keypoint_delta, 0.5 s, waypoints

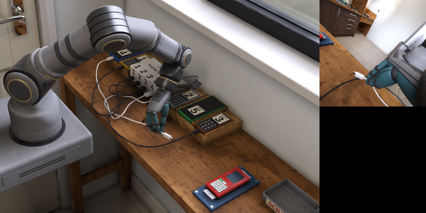R 39 829 997, 12 98 -18, -71 -5 -71, 0, tips 12 31 105, 18 42 105, 4 42 106. Base. Camera 1689, 3 60 80, 100 -5 0

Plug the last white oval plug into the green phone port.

R469509468478501485462497491t501511496i499495498m500498498 B500500500
